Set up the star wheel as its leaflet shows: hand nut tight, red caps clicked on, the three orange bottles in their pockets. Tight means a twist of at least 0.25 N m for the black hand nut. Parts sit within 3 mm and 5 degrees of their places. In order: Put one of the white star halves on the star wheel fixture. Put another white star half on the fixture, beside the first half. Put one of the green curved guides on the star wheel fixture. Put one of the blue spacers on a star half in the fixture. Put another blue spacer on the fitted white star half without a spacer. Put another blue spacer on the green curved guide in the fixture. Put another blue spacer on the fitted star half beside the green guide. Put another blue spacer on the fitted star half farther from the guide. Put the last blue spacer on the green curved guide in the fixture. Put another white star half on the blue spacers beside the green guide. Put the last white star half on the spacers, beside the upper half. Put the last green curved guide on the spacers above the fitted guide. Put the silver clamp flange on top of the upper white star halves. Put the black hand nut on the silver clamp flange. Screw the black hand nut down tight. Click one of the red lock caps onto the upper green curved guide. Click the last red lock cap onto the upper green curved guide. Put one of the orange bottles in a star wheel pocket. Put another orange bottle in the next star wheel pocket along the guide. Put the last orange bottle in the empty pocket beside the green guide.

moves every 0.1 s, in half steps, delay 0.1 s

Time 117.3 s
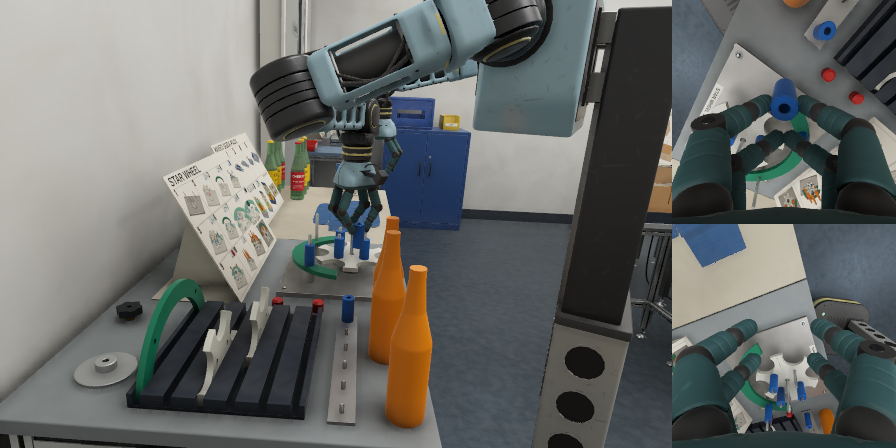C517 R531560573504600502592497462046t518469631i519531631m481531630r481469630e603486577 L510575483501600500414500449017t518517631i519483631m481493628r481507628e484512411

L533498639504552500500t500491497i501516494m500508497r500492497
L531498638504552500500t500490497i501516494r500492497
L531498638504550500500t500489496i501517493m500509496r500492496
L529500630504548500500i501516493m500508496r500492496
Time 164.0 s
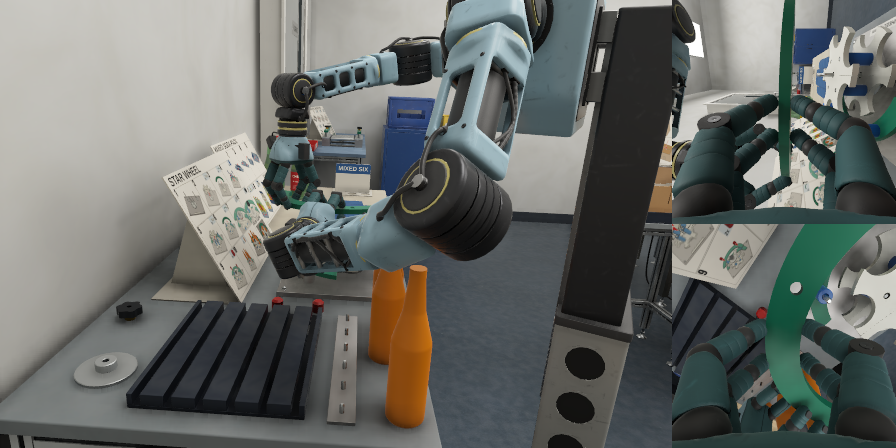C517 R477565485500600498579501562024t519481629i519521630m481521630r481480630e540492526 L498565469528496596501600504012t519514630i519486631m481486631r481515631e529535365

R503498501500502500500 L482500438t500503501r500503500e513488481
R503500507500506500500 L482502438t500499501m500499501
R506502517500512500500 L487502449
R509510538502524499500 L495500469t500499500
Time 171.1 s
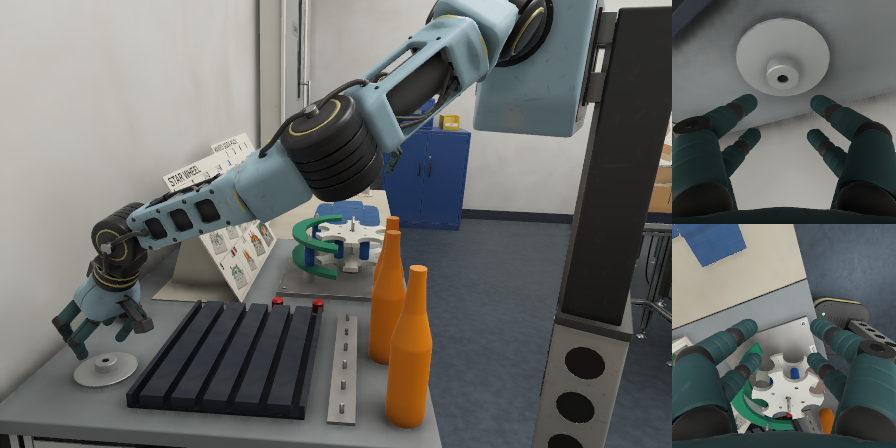C517 R531560573503600502592497462045t519469631i519531631m481531631r481469631e602484577 L407604412458587528445500416046t519531631i519469631m481469631r481531631e498523379

L507516501
L507526501
L507534501t500494500i500506500m500506500r500495500
L506532499t500488500i500512500m500512500r500488500
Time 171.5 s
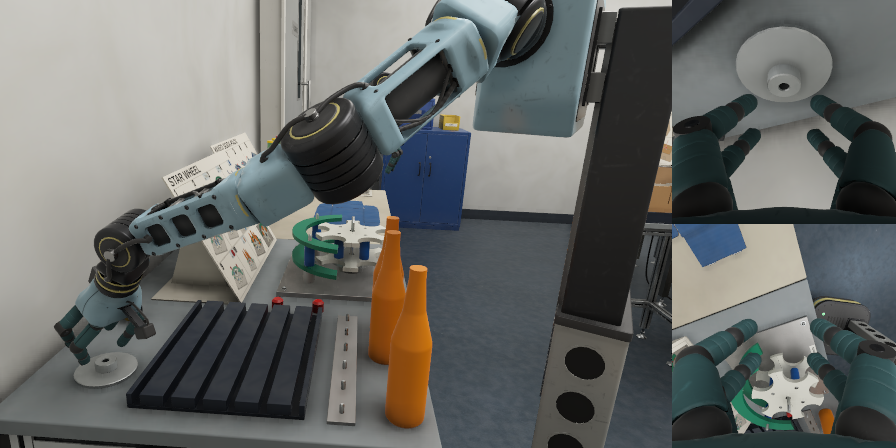C517 R531560573503600502592497462045t519469631i519531631m481531631r481469631e602484577 L408607412458586528445500416046t519531631i519469631m481469631r481531631e498524381

L504526498
L504516498t500496499i500507498m500507498r500494499
Lt500494498i500510497m500510497r500491498
Li500511496m500510496r500491497
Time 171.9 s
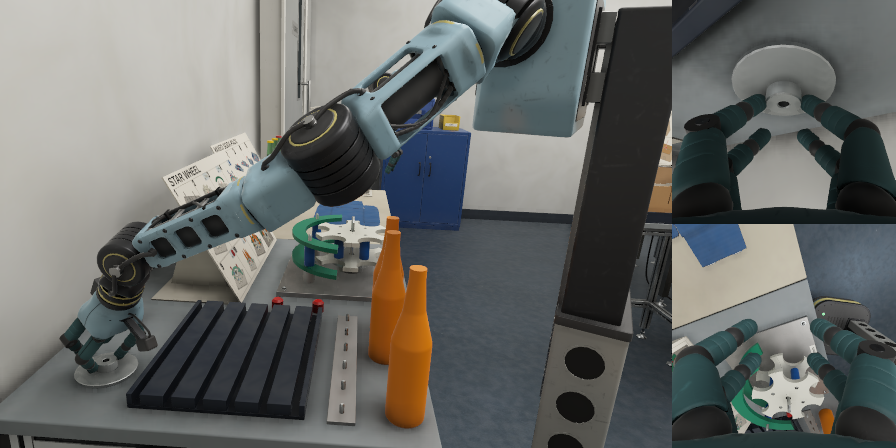C517 R530560573503600502592497462045t519469631i519531631m481531631r481469631e602484577 L408611412458586528445500416028t519522631i519478631m481480631r481521630e497526385

Lt500490498i500514497m500512497r500488497
Lt500490497i500515496m500509497r500491497
Lt500489497i500516495m500507498r500493498
Lt500488496i500517494m500506498r500494498
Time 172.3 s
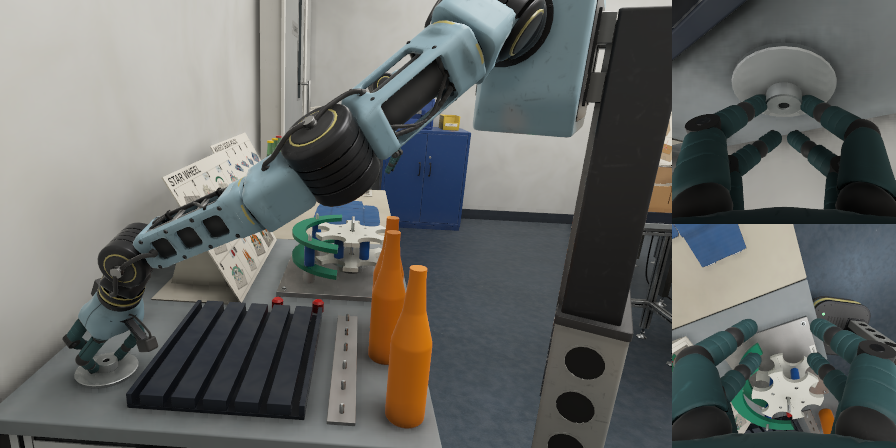C517 R531560573503600502592497462045t519469631i519531631m481531631r481469631e602484577 L408611412458587528445500416025t519521631i519479631m481491627r481510627e497526385

Li500519493m500505498r500495498
Lt500487496i500520493m500505498r500495498
Lt500488497i500519494m500503499r500497499
Lt500490497i500516495m500501500r500499500
Lt500491498i500514496m500498501r500502501
L503494503500502500500t500493499i500511497m500495502r500504502
L507482506t500494499i500509498m500494502r500506502
L517464518500508500500t500495499i500507498m500494502r500506502
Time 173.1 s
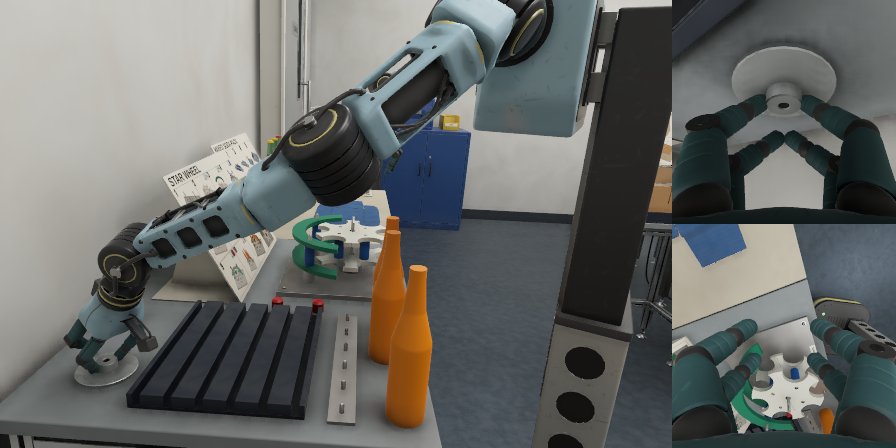C517 R531560573503600502592497462045t519469631i519531631m481531631r481469631e602484577 L408611412458587528445500416025t519521631i519479631m481493627r481509627e497526385

R502498499 L536444536500514500500t500496499i500506499m500494502r500506502
L556428555500522500500t500497499i500505499m500495502r500505502
L575422571500528500500m500496501r500504501
L584418582502532499500i500506498
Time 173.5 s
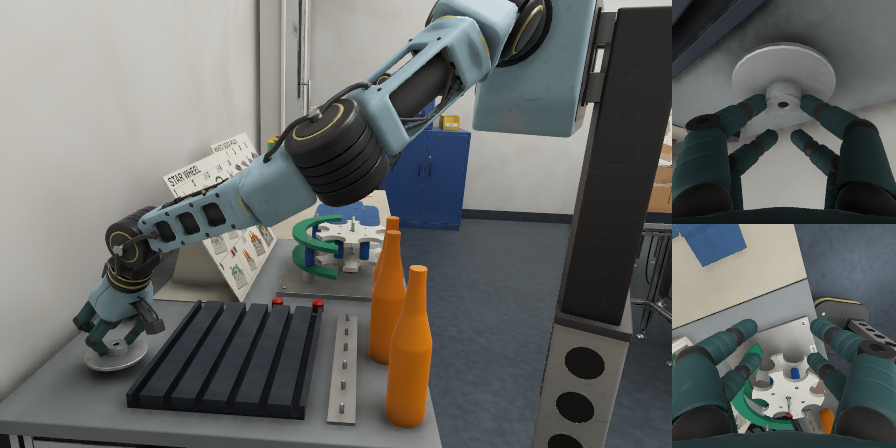C517 R530560573504600502592497462045t519469631i519531631m481531631r481469631e602484577 L412604417460587529440499420026t519521631i519478632m481486629r481515630e500523376

L589420587502534499500t500496499i500507498m500499500r500500499
L588420590502536499500t500495498i500509497m500503499r500497499
L589420589502536499500t500493497i500511496m500506498r500494498
L588420590502536499500t500492498i500513496m500507498r500494498
